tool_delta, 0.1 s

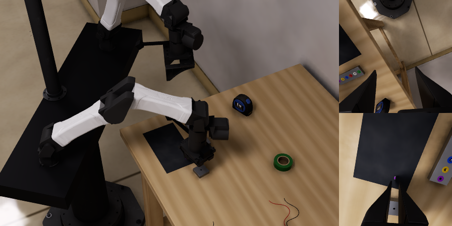R 24 1466 1218, -3 100 5, 79 -1 61, 14. L -42 1355 1516, 4 100 0, -8 1 100, 75. Camera 1497, -2 72 69, 100 3 0

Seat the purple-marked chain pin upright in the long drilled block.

R500499506501502502500
